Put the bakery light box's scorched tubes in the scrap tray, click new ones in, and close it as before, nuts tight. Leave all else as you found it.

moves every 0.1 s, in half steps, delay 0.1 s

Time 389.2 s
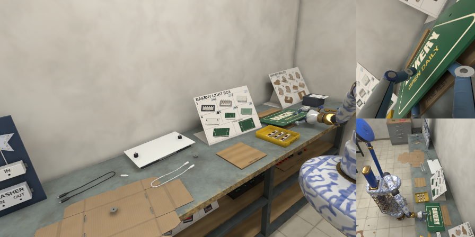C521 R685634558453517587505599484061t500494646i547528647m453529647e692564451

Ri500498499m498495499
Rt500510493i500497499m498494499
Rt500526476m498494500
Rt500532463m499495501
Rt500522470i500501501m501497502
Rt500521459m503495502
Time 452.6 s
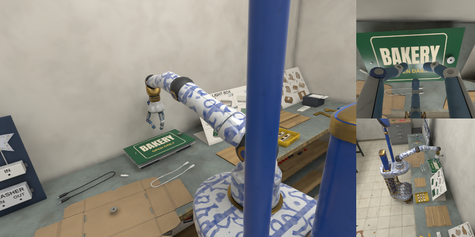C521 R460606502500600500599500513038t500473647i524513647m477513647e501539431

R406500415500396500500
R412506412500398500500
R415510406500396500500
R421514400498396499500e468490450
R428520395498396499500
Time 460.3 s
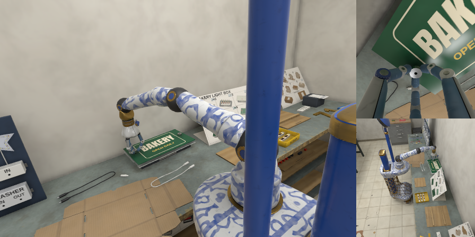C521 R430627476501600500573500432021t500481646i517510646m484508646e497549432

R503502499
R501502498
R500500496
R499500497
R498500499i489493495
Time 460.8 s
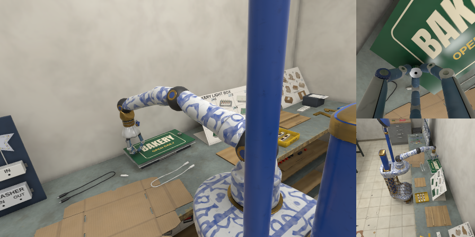C521 R430627476501600501573500432021t500481646i518509647m485509646e497548432

R497500498
R496500500
R497502501
R500502500
R500500500
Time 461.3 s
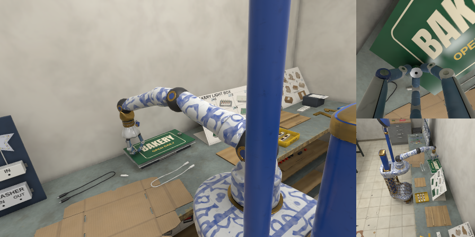C521 R430627476501600500573500432021t500482646i518510647m485509646e497549432

Ri488493494
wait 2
R498500499499506502500t500512495i483490490m514490492
R498502499499514502500t500515493i479488488m517488489
R500502500500530500500i479488487m518488489
R497500501500552500500
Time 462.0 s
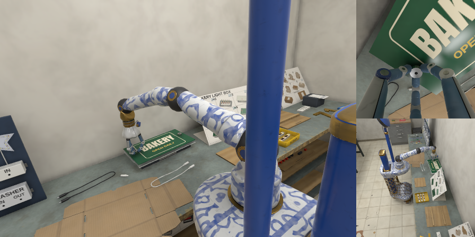C521 R430628476500600500567500426020t500482646i518509646m485509646e497549432

R497500501500580500500
R499500502499602502500
R499500502499614502500
R500500500500616500500
R500500500500616500500
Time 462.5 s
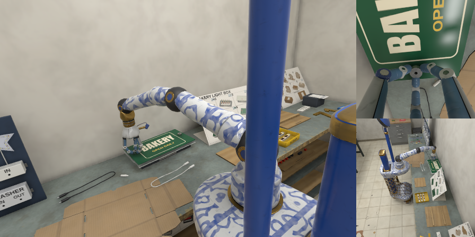C521 R430628476500600500488500401020t500482646i518509646m486508646e496549431

R500500500499616502500
R500500500499616502500i479490488m517489489
R501500498499614502500
R501500498499614502500
R501502498500614500500
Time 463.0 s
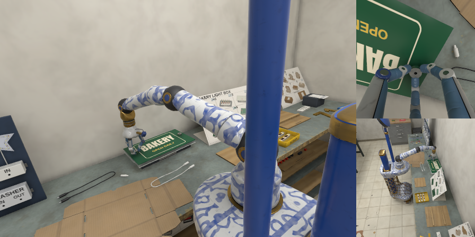C521 R431628477500600500406500466020t500482646i516509646m485508646e494547428

R501500498500614500500t501516492i482489489
R501500498499616502500
R501500498499616502500
R501500498499614502500
R499500497499614502500t501515493i483487489m520490488
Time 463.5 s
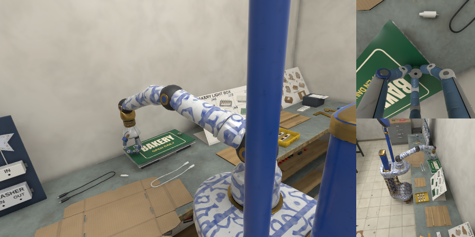C521 R431628476500600500427500568020t500482646i516510646m484508646e492545426

R500500496499614502500
R500500496499616502500
R497500496499614502500
R497500496499614502500
R497502496500614500500
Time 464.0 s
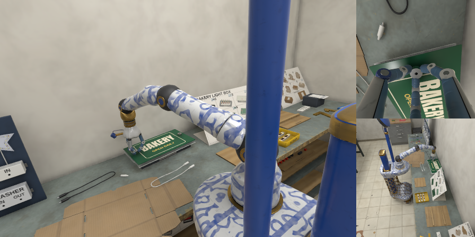C521 R431628476499600500527500596020t500483646i517510646m485509646e489544423

R497502496500616500500
R497500496499614502500
R497500496499614502500
R497502498500608500500i480488488m517487489
R497502498500566500500
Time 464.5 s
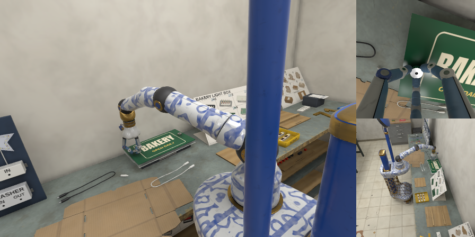C521 R431628476500600500598500521020t500483646i518510646m486510645e486545419

R499500497500522500500
hold
hold
Rt501510495i484491492m513490493
R499502497500496500500t500504499i494497498m505497498
R499502497500488500500t500499500i501500500m499500500
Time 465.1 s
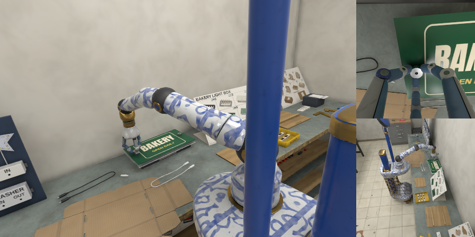C521 R431628476500600501600500501020t500483646i518510646m485509646e486545419

R499502497500472500500t500499500i501500500m499501500
R498502499500436500500t500498500i501500500m498501500
R500500500501402498500t500498500i501500500m498501500
R502498501501386498500t500495500i503501499m495502500
R502500501500384500500t500495500m495503500
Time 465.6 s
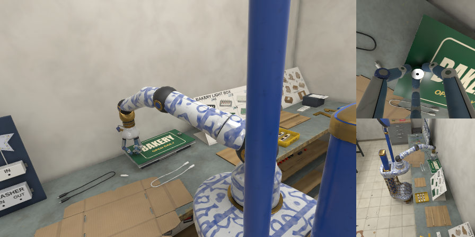C521 R430628476500600501583500556027t500480646i521512647m482511646e486545419

R499500502500386500500t500495500
R501498503501386498500i500500501m498501500
R500498500501384498500
R502500501500384500500i499500500
R502500501500384500500
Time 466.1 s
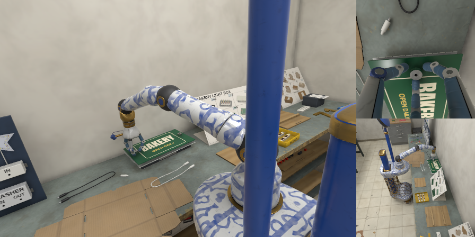C521 R430628476499600500488500599036t500474646i523513647m478513646e489544423

R502500501501386498500
R500500500501386498500
R499500502501384498500
R500500500501384498500
R500500500501386498500
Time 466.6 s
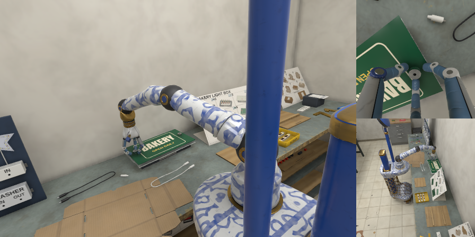C521 R430628476499600500406500534035t500474646i522513646m478513646e492545426

R500498500499386497500
R500498500499384497500
R502500501500384500500
R502500501500384500500
R500500500501384498500
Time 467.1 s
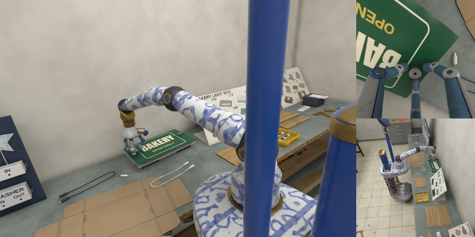C521 R430628476500600499420500440035t500474646i522513646m478513646e494547428

R500500500501386498500e511508513
R500498500500386500500
R501498503500392500500
R500500500500434500500
R498500499500478500500
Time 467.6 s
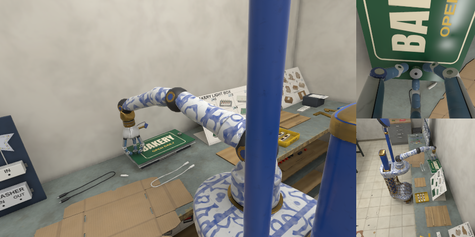C521 R430628476501600500521499402035t500474646i522513646m478513646e496549431

R500500500
hold
Rt500501500i498499500m501499500
R502498501t500504500i496497500m503498500
R500496500
Rt500504500i496497500m503498500
R500498500500502500500t500504500i496498500m503498500
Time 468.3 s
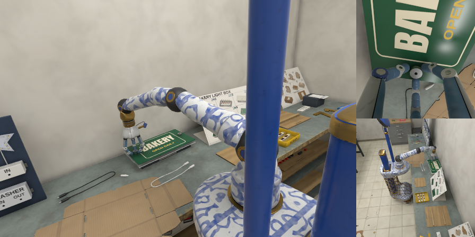C521 R430628476501600500525499403029t500477646i519511646m480512646e496549431

R500500500500506500500t500504501i500501500m503498501
R500500500502510501500t500504501m503498501
R500500500500524500500t500499500i501500499m504498500
R501500498500544500500m505497500
R501500498500572500500t500506498i494496498m505496497
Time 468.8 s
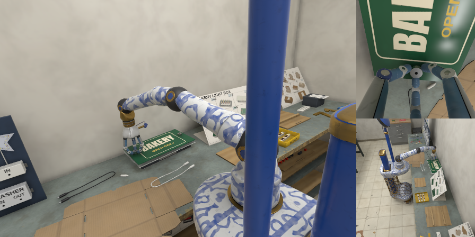C521 R430628476501600500515500401024t500481647i519511647m483510647e496549431

R502500501499596502500t500513495i487492494m512492493
R500500500499606502500t500519492i480489490m519488488
R500498500499608502500t500519491i480489489m520487487
R500498500499610502500t500518491i481489489
R499498497500610500500
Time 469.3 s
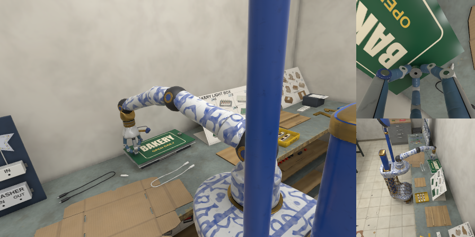C521 R430628477500600500434500425020t500482647i517510646m486509647e495547429

R499498497500608500500
R499498497499608502500
R499498497499608502500
R498498499499610502500
R497498498499610502500
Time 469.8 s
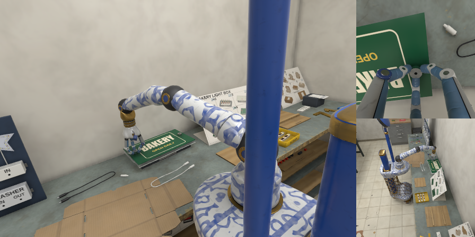C521 R431628477500600500400500509020t500482647i516510646m485509647e493546427

R497498498499608502500
R497498498499608502500
R497498498501610503500
R497498498501610503500
R497498498499608502500i483488490m520488488
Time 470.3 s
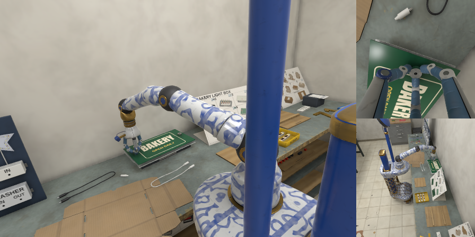C521 R431628477500600500468500595020t500482647i516510646m485509647e491545424

R497498498499608502500
R497498498500610500500
R496498500500610500500
R496500500501608503500
R496500500501608503500
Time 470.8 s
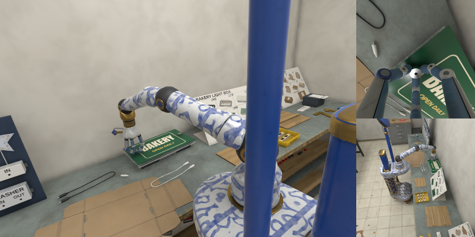C521 R431628476500600500566500575020t500483646i516510646m485510647e488546422

R497498501500608500500
R497500501500610500500
R498500499502610501500
R498500499500610500500
R498500499499602502500
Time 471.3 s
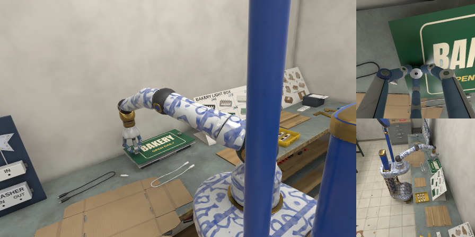C521 R431628476500600501598500482020t500483646i517511646m485510647e485546419

R500500500500562500500
R500500500500520500500
Rt499514494i484489491m516488490
R500498500500500500500t499512495i487491493m513489492
Rt499512495
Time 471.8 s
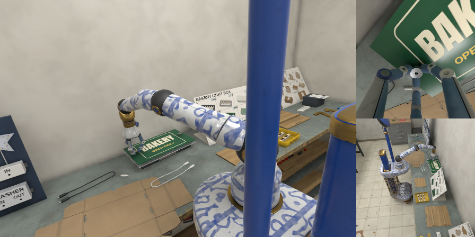C521 R430628476500600500578500438020t500483646i517510646m486510647e484547418

Rt499513494i486491492m514489491
Rt499511495i488492494m511491493
Rt500504498i496497498m504497498
R500500500500496500500t500499500i501500500m499500500
R500500500500488500500t500499500i501500500m499500500
R500500500500476500500t500498500i501501500m499501500
R500500500500440500500t500498500i502501500m498501500
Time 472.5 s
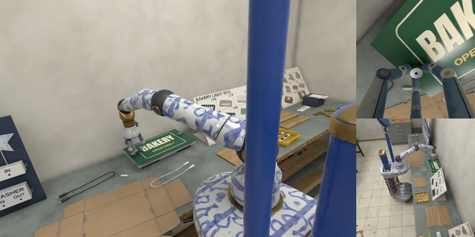C521 R430628476501600500582500443025t500481647i519511647m484511647e484547418

R500500500500406500500t500494500i505502500m494503500
R500500500500392500500t500494500i506503500
R500498500501388498500i503502500
R500498500503388499500i500500499m498500500
R502498501500388500500i498499500
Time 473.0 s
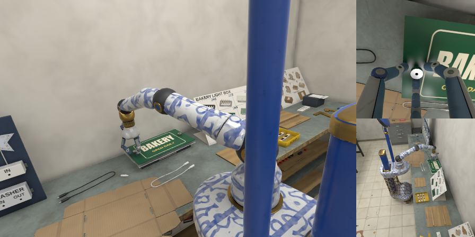C521 R430628476501600500598499520037t500474647i524514647m478514647e486546420

R503500499500388500500
R500500500500390500500
R500498500500390500500
R500500500501388498500
R502500501501388498500
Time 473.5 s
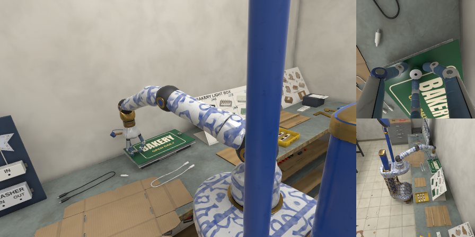C521 R430628476499600500520500598036t500474647i523513647m478513647e489545422

R500500500500388500500
R500500500498388499500
R500500500501388498500
R500500500501390498500
R502498501501390498500
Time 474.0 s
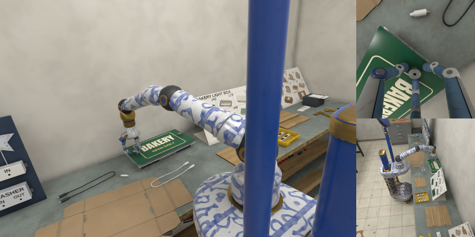C521 R430628476499600500423500564036t500474647i522513647m478513647e491545425

R502500501501388498500
R500500500501388498500
R500498500500388500500
R500498500500388500500
R502500501501388498500
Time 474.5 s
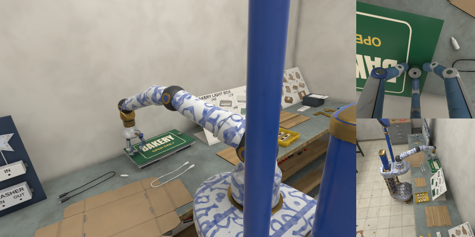C521 R430628476500600500403500474036t500474647i522513647m478513647e493546428

R500500500501388498500
R500500500501390498500
R500500500501390498500
R500500500501388498500
R500500500500396500500e512506511
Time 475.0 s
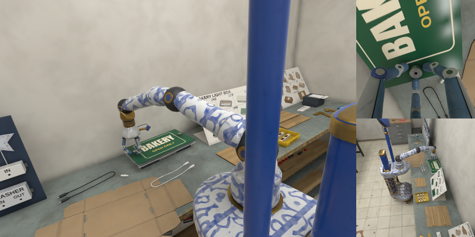C521 R430628476501600500476500403036t500474647i522513647m478513647e495548430

R501500498500436500500
R500498500500478500500
R500498500
hold
Rt500504500i497498500m503498500
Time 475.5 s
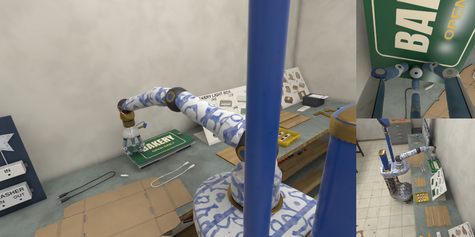C521 R430628476500600500526500403036t500474647i522513647m478513647e496549431

Rt500506500i496497500m505497500
Rt500506500i495497500m505497500
R500500500500502500500t500506500i495497500m506497500
Rt500506500i499500500m506497500
R500500500500504500500t500502499i498499499m502499499
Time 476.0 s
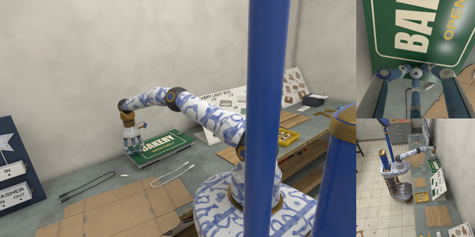C521 R430628476500600500525500403024t500481647i519511647m483510648e496549431

R500500500500510500500t500507496i490494495m509495495
R501500498500526500500t500512494i484490492m515491491
R501500498500544500500t500512494i483491491
R500498500500572500500i484492492
R500498500500596500500
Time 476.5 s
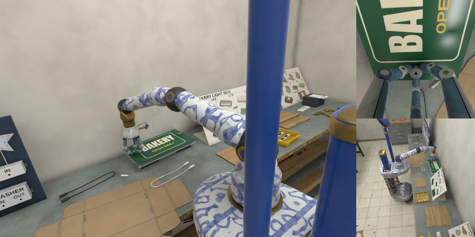C521 R430628476501600500498500400021t500482646i518509646m485510646e496549431

R500498500499606502500t500513494i482492491m515489491
R501498498499608502500t500515493i480491490m517488490
R499498497499610502500t500517492i478490488m518487488
R498498499500610500500m519487488
R498498499500608500500i479491489
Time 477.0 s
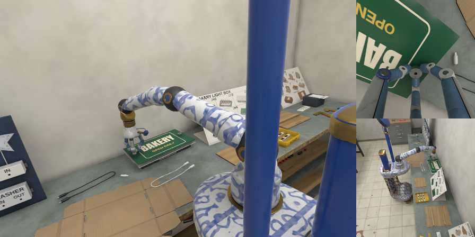C521 R431628477500600499414500449020t500482646i517509646m485509646e494547429

R498498499499608502500
R499498497499610502500
R498498499499610502500
R497498498499608502500
R497498498500608500500
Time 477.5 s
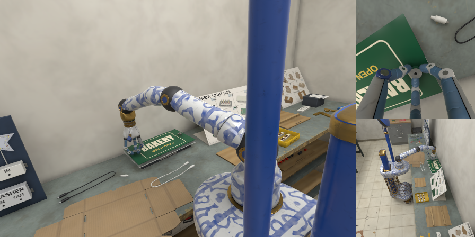C521 R431628477500600499408500539020t500482647i517509646m485509646e492546427

R497498498500610500500
R497498498501610503500
R498498499501610503500
R498498499499610502500
R498498499499608502500
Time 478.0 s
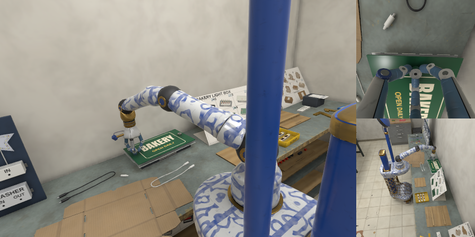C521 R431628476500600500488500599020t500482646i516509646m484509647e490545424

R498498499500608500500
R498500499500608500500
R498500499502610501500
R498498499502610501500
R498500499499608502500
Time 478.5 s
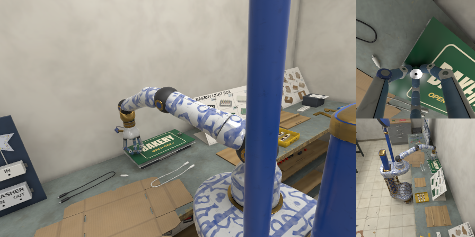C521 R431628476500600501585500552020t500483646i516510647m484510647e487545421

R498500499499608502500
R498500499500610500500t500515492m520485487
R498500499500610500500
R498500499500602500500
R499500497500564500500
